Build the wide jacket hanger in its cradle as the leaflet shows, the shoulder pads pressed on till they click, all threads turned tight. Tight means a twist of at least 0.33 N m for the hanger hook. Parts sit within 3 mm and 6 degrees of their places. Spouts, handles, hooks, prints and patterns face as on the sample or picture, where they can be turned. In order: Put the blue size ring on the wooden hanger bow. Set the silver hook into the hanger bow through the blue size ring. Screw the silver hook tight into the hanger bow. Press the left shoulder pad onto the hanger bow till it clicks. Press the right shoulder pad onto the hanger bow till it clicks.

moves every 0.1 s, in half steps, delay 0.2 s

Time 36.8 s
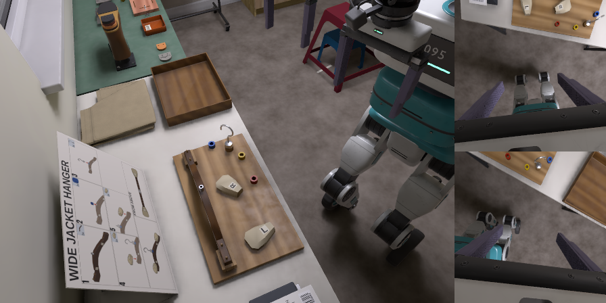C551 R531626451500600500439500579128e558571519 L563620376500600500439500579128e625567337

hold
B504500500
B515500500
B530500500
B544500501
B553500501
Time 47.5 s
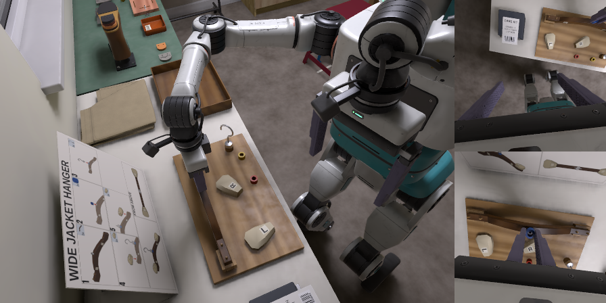C551 R467678365500600500466500594020e479613439 L542620328500600500439500579128e607570293

R500506500
R500514500
R500516500
R500512500
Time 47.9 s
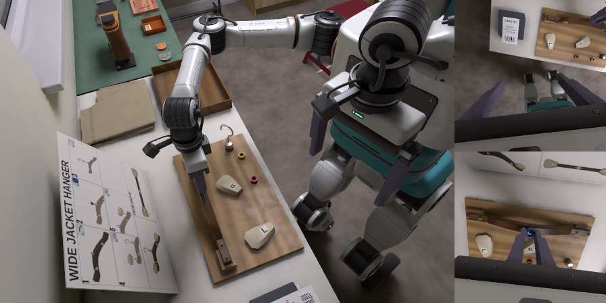C551 R468679365500600500466500594020e479613439 L542620328500600500439500579128e607570293

hold
hold
hold
R500500500500500500515
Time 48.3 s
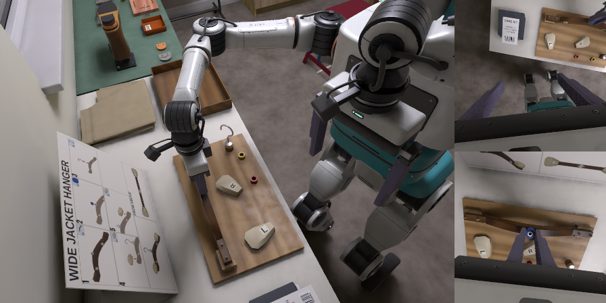C551 R468681365500600500466500594020e479615439 L542620328500600500439500579128e607570293

hold
hold
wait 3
R500492500
R500478500
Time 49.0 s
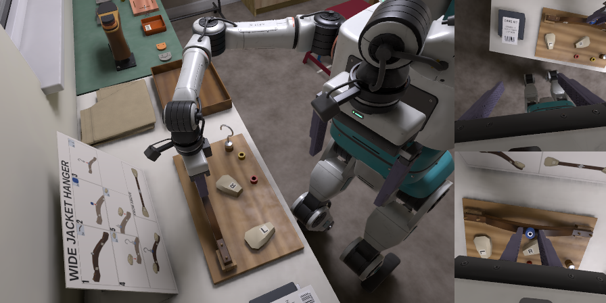C551 R468681365500600500466500594035e479615439 L542620328500600500439500579128e607570293

R505470515500504500500
R514466543500510500500
R522470574500524500500
R528478593500542500500
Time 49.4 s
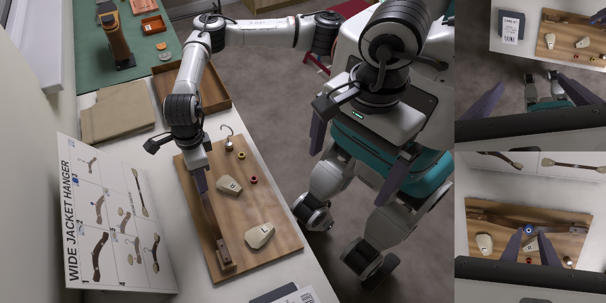C551 R469677368500600500468500595035e479613441 L542620328500600500439500579128e607570293

R532486601500558500500
R532488599501566498500
R532490599501568498500
R532492601501566498500
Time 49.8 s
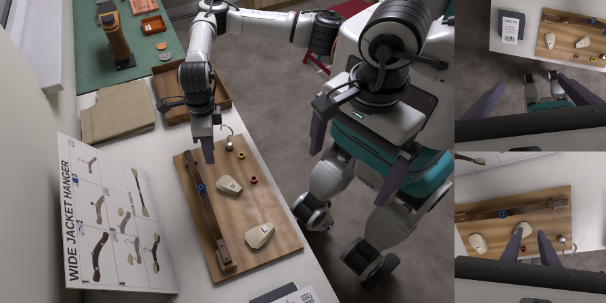C551 R476671390499600499508501600035e483612465 L542620328500600500439500579128e607570293

R530496598501556498500
R527500589501542498500
R522506568501524498500
R513512541503510499500
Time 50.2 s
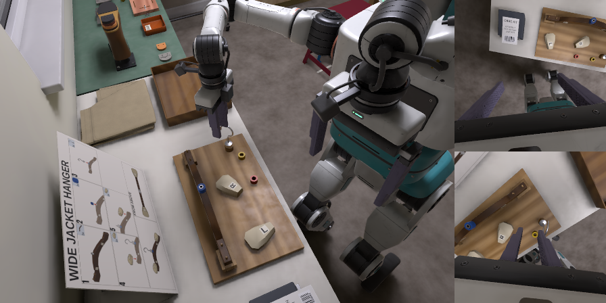C551 R482670409499600499545501589035e489614481 L542620328500600500439500579128e607570293

R506512519
hold
R500502500
hold
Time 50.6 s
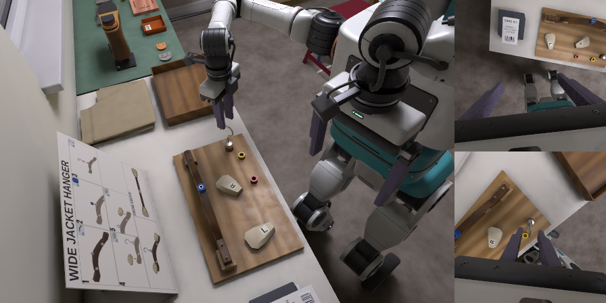C551 R485672417499600500552500585035e495617490 L542620328500600500439500579128e607570293

hold
R500514500
R500530500
R500548500
R500560500
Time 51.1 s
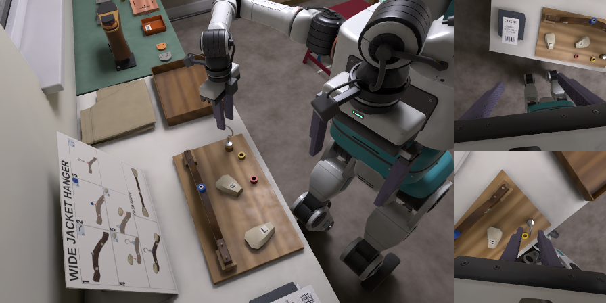C551 R485674417500600500552500586035e495617490 L542620328500600500439500579128e607570293

R500556500
R500542500
R500522500
hold
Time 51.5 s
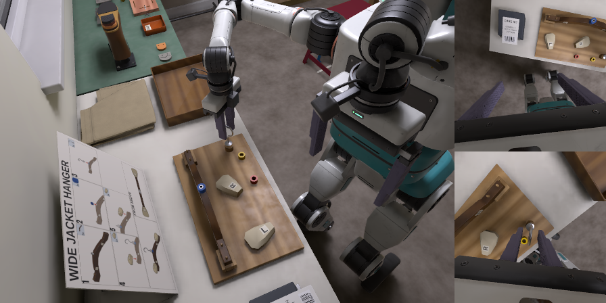C551 R485685417500600500552500586035e496619491 L542620328500600500439500579128e607570293

hold
hold
R500498500500502500464
hold
R500500500
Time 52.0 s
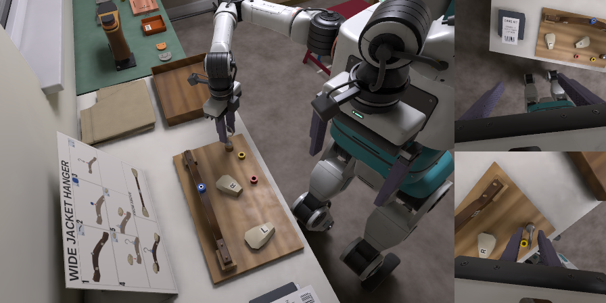C551 R485688417500600500552500586035e496620491 L542620328500600500439500579128e607570293

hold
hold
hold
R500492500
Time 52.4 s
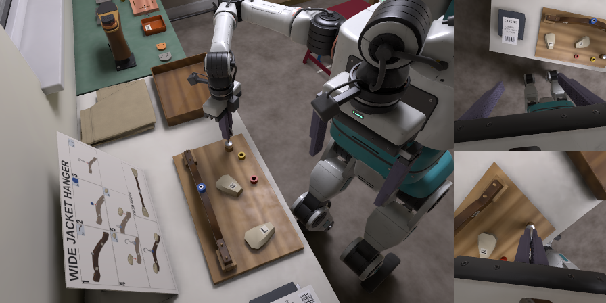C551 R484688417500600500553500585004e496620491 L542620328500600500439500579128e607570293

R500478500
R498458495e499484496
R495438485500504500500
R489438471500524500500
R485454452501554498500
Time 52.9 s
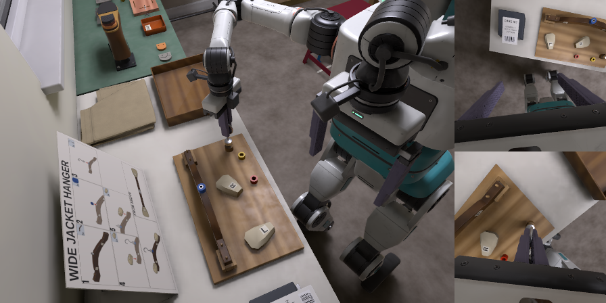C551 R484683416500600500552500585005e496618491 L542620328500600500439500579128e607570293

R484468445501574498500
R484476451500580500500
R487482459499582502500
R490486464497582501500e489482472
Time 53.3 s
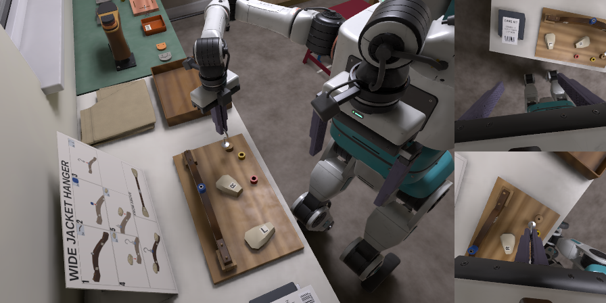C551 R481672407501600501579499561004e489614481 L542620328500600500439500579128e607570293

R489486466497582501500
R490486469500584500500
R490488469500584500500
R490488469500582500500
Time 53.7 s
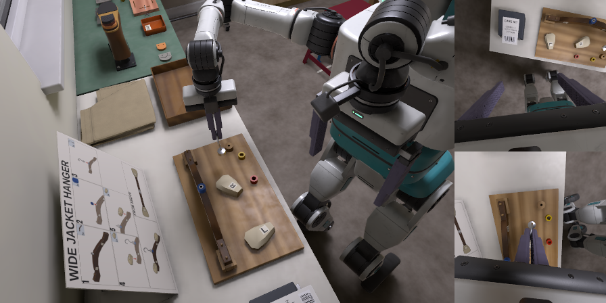C551 R479669399500600500600500504004e486611473 L542620328500600500439500579128e607570293

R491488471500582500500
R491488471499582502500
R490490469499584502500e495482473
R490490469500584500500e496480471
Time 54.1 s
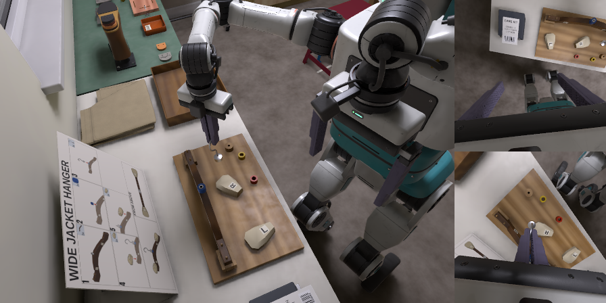C551 R476666392501600500583500444004e484609466 L542620328500600500439500579128e607570293

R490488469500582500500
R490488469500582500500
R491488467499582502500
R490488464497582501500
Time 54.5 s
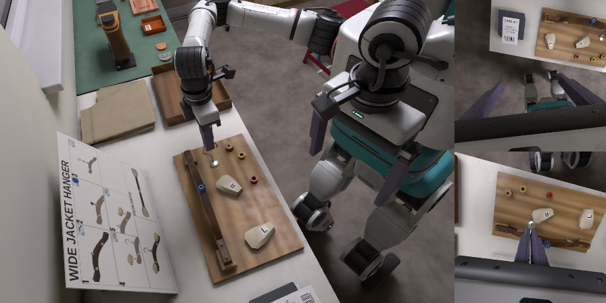C551 R474664385500600500534500406004e482605460 L542620328500600500439500579128e607570293

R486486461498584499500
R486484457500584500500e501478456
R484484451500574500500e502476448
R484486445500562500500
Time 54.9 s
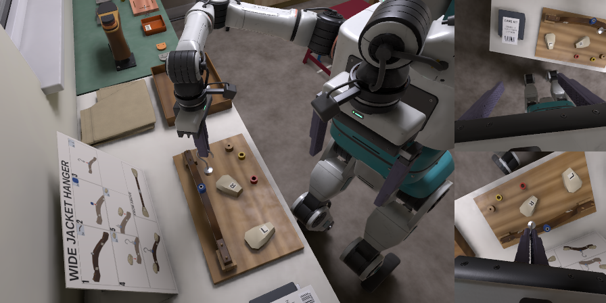C551 R472661378500600500471500404004e481603452 L542620328500600500439500579128e607570293

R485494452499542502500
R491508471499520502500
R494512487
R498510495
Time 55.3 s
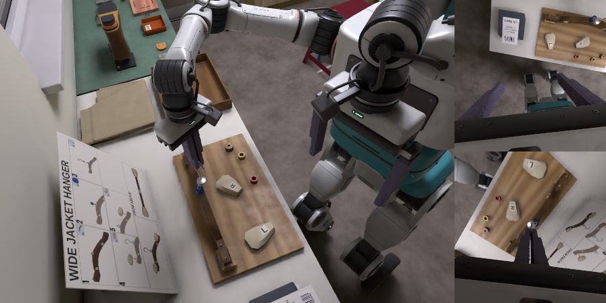C551 R468658367500600500431501427004e482599440 L542620328500600500439500579128e607570293

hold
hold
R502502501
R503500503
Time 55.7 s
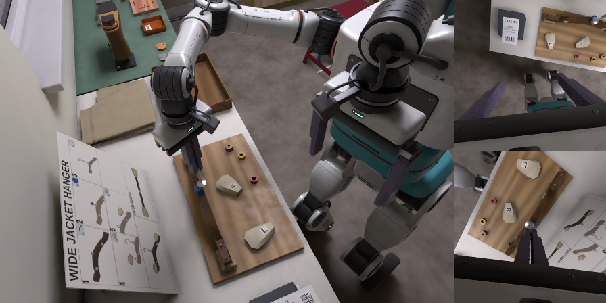C551 R467660365500600500429500429004e482599439 L542620328500600500439500579128e607570293

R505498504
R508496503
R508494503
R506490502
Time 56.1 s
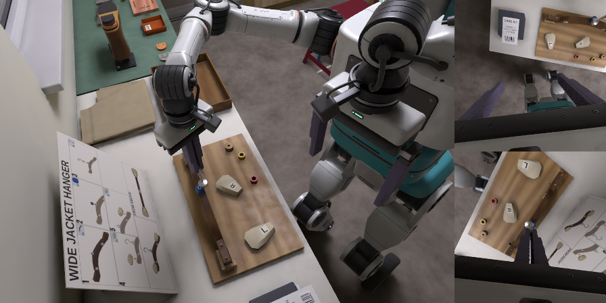C551 R468660366500600500430500429004e482599439 L542620328500600500439500579128e607570293

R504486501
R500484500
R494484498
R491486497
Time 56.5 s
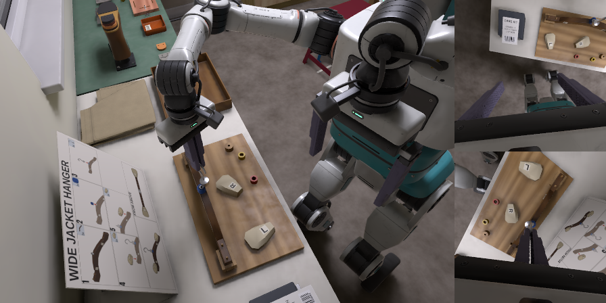C551 R469657366500600500430500429004e482599440 L542620328500600500439500579128e607570293

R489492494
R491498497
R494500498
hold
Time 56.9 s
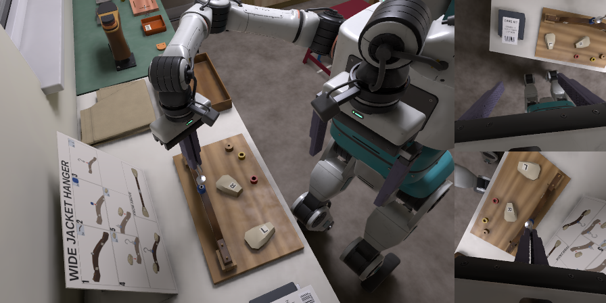C551 R467655365500600500430500429004e482598439 L542620328500600500439500579128e607570293

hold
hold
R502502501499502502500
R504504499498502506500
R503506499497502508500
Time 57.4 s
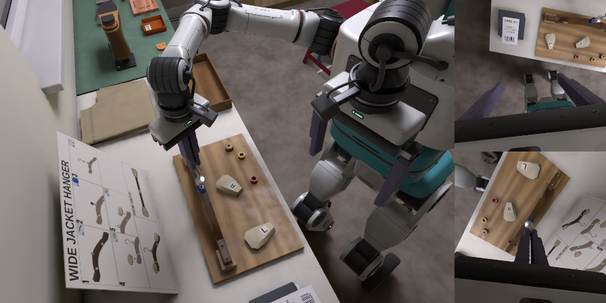C551 R467655365500600500430500429004e482598438 L542620328500600500439500579128e607570293

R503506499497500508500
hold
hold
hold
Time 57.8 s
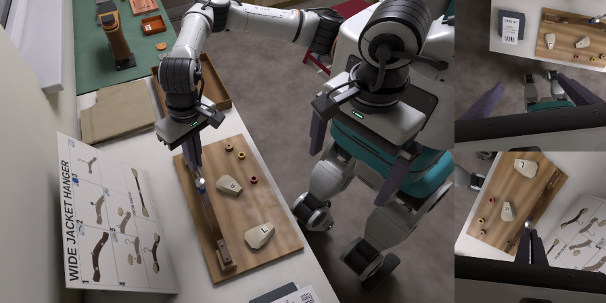C551 R468656365494600498429495430004e482598440 L542620328500600500439500579128e607570293

R500500500500502500500
R500502500
R500506500
R500508500
R500510500
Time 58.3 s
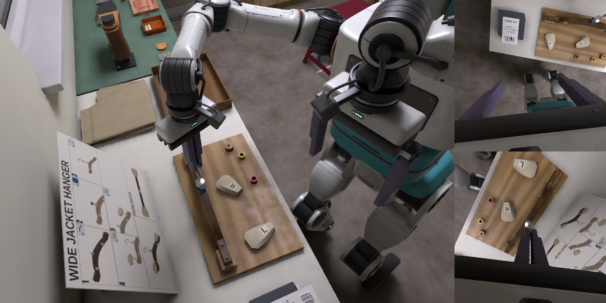C551 R468657365494600498429495430004e482598440 L542620328500600500439500579128e607570293

R500510500
R499508502
R500504500
R500504500
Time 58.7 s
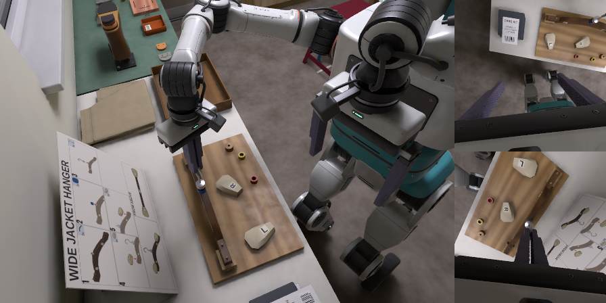C551 R468659365494600498429495430004e482599440 L542620328500600500439500579128e607570293

hold
hold
R500502500502514501500
R500502500502526501500
R500502500500530500500
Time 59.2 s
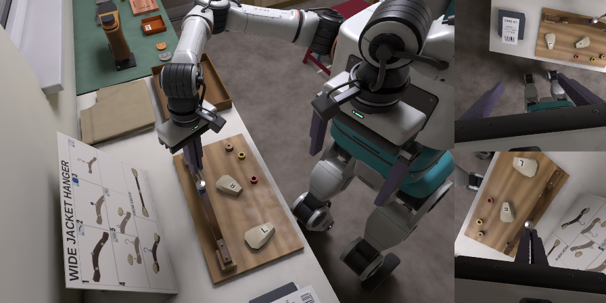C551 R468659365494600498429495430004e482599440 L542620328500600500439500579128e607570293

R500502500500532500500
R498502499500532500500
R498502499500530500500
R500502500500530500500
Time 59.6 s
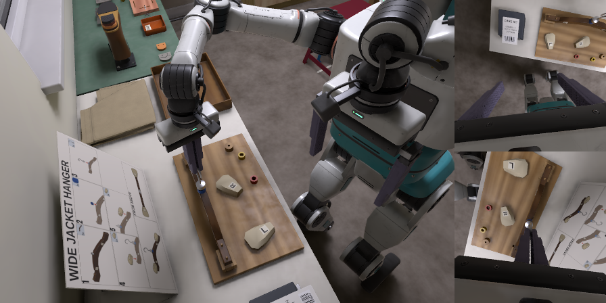C551 R468659365494600499415495447004e482598439 L542620328500600500439500579128e607570293

R500502500500532500500
R500502500500532500500
R498502499500528500500
R498502499502518501500
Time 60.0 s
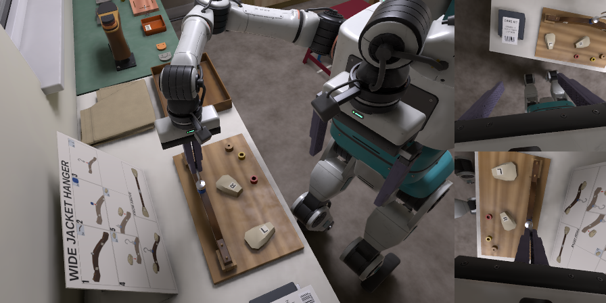C551 R468659365494600501405495468004e482598439 L542620328500600500439500579128e607570293

hold
hold
R500502500500500500540
R500502500500500500540
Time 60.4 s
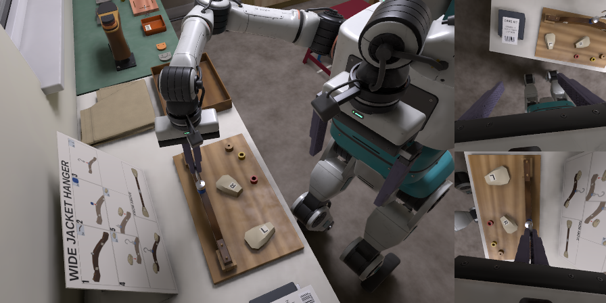C551 R467659365495600502402495481004e482598438 L542620328500600500439500579128e607570293

R500502500500500500540
R500502500500500500540
R500502500500500500540
R500500500500500500526
hold
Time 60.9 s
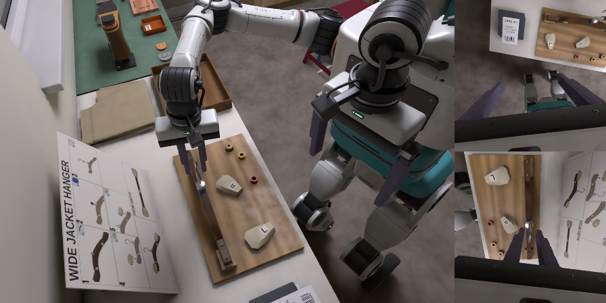C551 R467660365495600502402495481044e482598438 L542620328500600500439500579128e607570293

hold
hold
hold
R500502500500498500500
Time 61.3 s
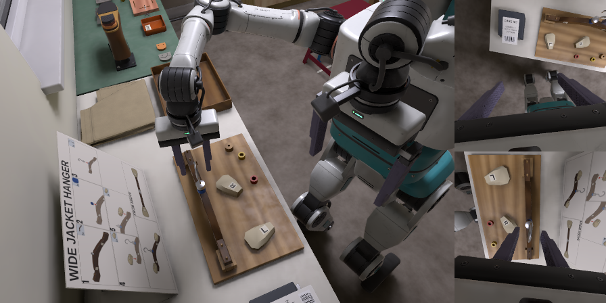C551 R467660365495600502402495481061e482598438 L542620328500600500439500579128e607570293

R500508500500490500500
R500516500499480497500
R499526502499472496500e497510508
R499534502500468494500
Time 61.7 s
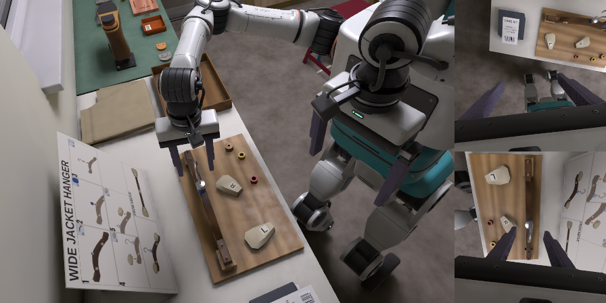C551 R467660365495600501403495478064e482598438 L542620328500600500439500579128e607570293

R500530500500466494500
R500522500499464496500
R500510500499448497500
R500504500500430500500
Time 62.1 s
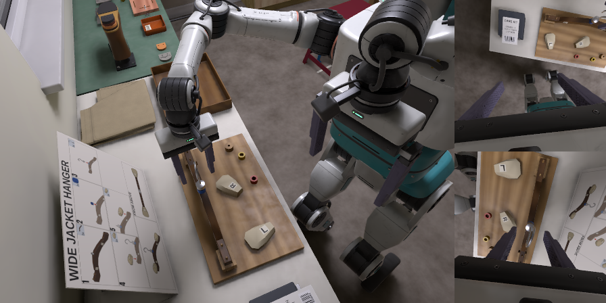C551 R467667365499600501410499456064e481601439 L542620328500600500439500579128e607570293

R500500500500414500500
R502500501500402500500
R500500500500396500500
R500500500500394500500
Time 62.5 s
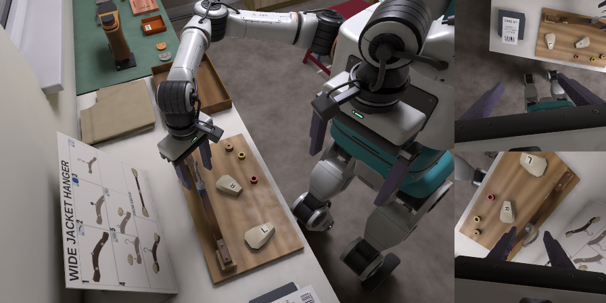C551 R467668365500600500443500418064e481604439 L542620328500600500439500579128e607570293

R500500500500394500500e500500500
R499500502500396500500
R500500500500396500500
R500500500500394500500
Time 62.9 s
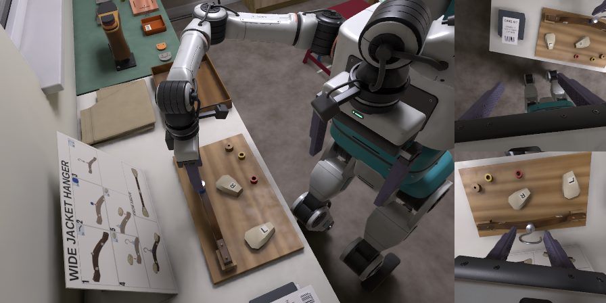C551 R467668365500600500519500402064e480605439 L542620328500600500439500579128e607570293

R500500500500394500500
R500500500500394500500
R500500500500394500500
R500500500500396500500
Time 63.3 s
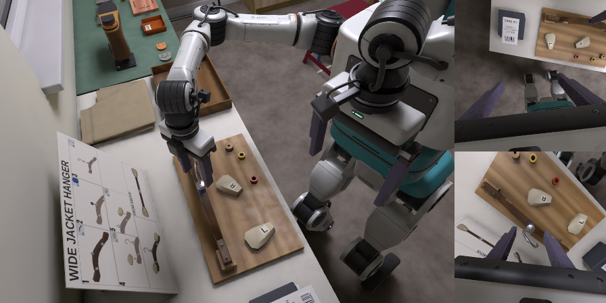C551 R467668365500600500584500445064e480607439 L542620328500600500439500579128e607570293

R500500500500396500500e501500504
R500500500500394500500
R500500500500394500500
R500500500500394500500
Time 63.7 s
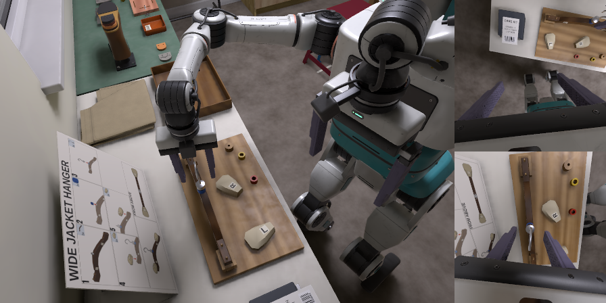C551 R467668365500600500598500522064e480608439 L542620328500600500439500579128e607570293

R500500500500396500500
R500500500500396500500
R500500500500394500500
R500500500500394500500e500500500
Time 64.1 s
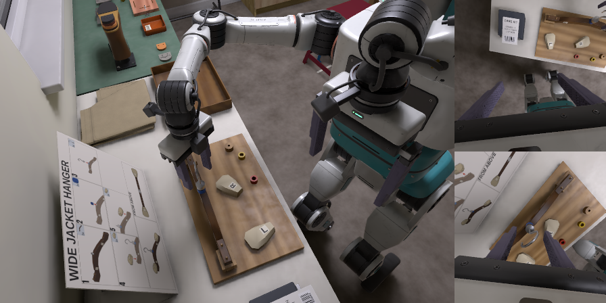C551 R468668365500600500543500590064e479610439 L542620328500600500439500579128e607570293

R500500500500394500500
R500500500500394500500
R500500500500396500500
R500500500500398500500
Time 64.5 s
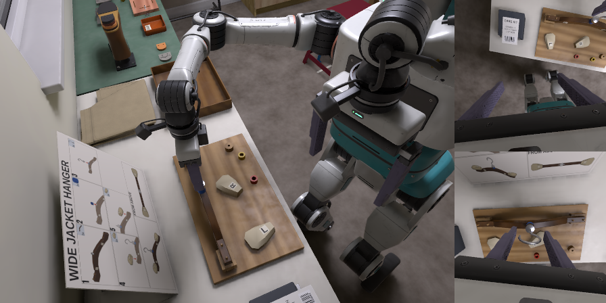C551 R467668365500600500475500597064e479610439 L542620328500600500439500579128e607570293

R500500500501408503500
R500500500499424502500
R500500500500454500500
hold
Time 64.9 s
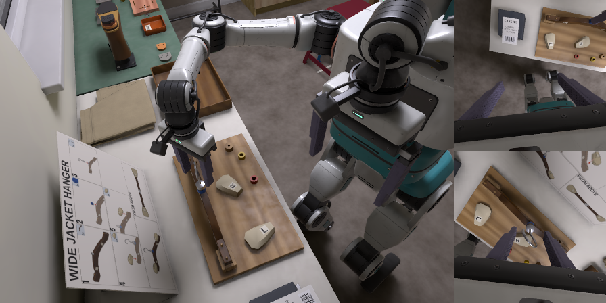C551 R467668365500600500415500553064e479611439 L542620328500600500439500579128e607570293

hold
hold
R500500500500504500460
R500500500500510500460
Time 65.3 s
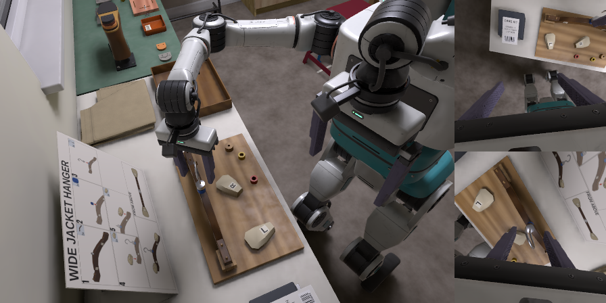C551 R467668365500600500406500535064e479612439 L542620328500600500439500579128e607570293

R500500500500520500460e501492503
R500500500500530500500
R500500500500548500460
R500500500500568500460
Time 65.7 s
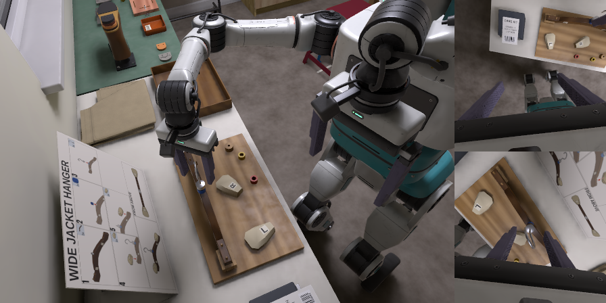C551 R467668365500600500409500542063e479611439 L542620328500600500439500579128e607570293

R500500500500588500500
R500500500500602500500
R500500500500608500500
R500500500500610500500e501492503
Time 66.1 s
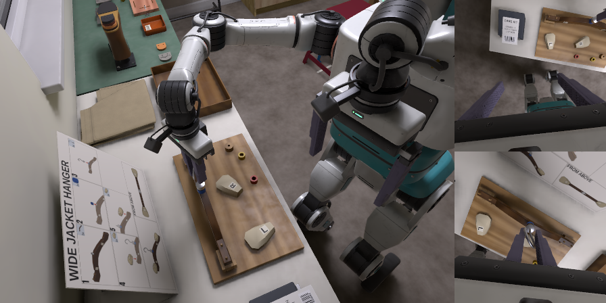C551 R467668365500600500440500580012e479611439 L542620328500600500439500579128e607570293

R500500500500612500500
R500500500498610499500
R500500500498610499500
R500500500498610499500
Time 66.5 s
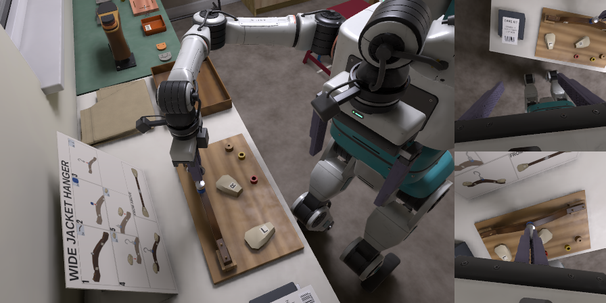C551 R467668365500600500529500596004e480609439 L542620328500600500439500579128e607570293

R500500500498610499500e501490503
R500500500498610499500
R500500500498610499500
R500500500498610499500
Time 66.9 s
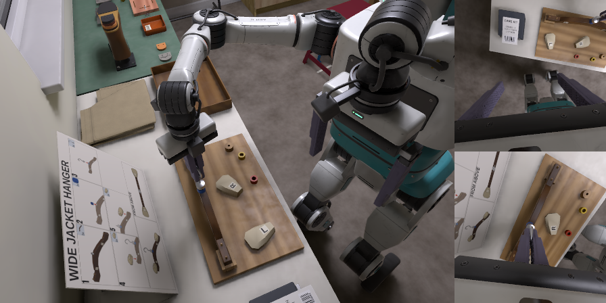C551 R468668365500600501590500543004e480608439 L542620328500600500439500579128e607570293

R500500500498610499500
R500500500498612499500
R500500500498612499500e502492507
R500500500498610499500
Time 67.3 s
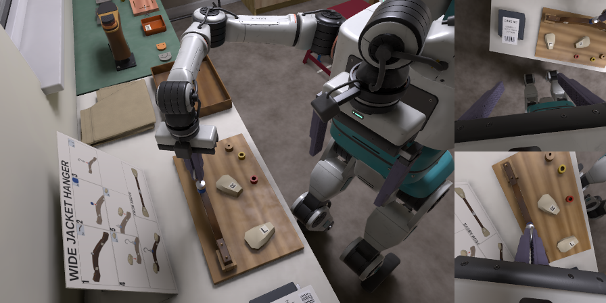C551 R468668365500600501596500472004e480607439 L542620328500600500439500579128e607570293

R500500500500610500500
R500500500500610500500
R500500500500610500500
R500500500500610500500e502488501
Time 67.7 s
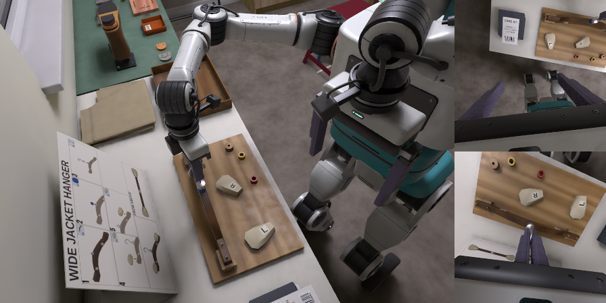C551 R467668365500600500543500410004e480606439 L542620328500600500439500579128e607570293

R500500500500610500500
R500500500500610500500
R500500500502610501500
R500500500502608501500
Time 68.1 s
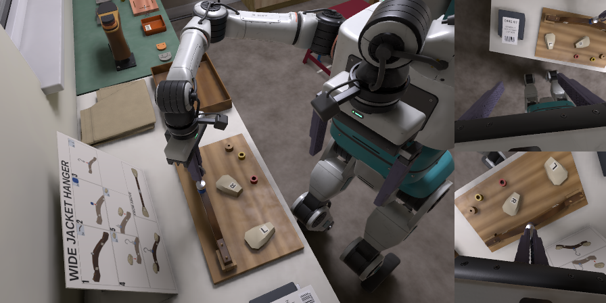C551 R467668365501600500462500408004e480604439 L542620328500600500439500579128e607570293

R500500500502598501500
R500500500502580501500e503488497
R500500500502546501500
R500500500502516501500
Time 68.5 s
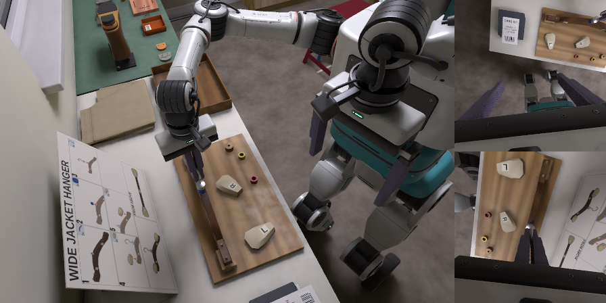C551 R467668365500600499407500463004e481603440 L542620328500600500439500579128e607570293

hold
hold
R500500500502496501540
R500500500502490501540
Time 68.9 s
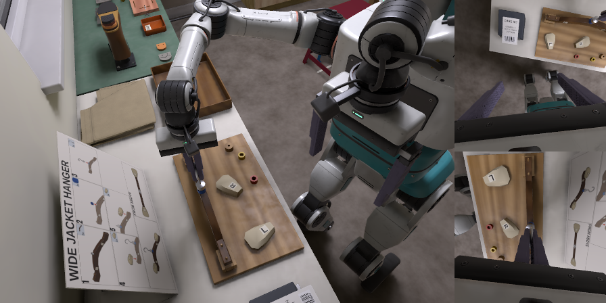C551 R467668365500600499401500483004e481602439 L542620328500600500439500579128e607570293

R500500500502480501540
R500500500502468501540
R500500500502450501540
R500500500502432501540
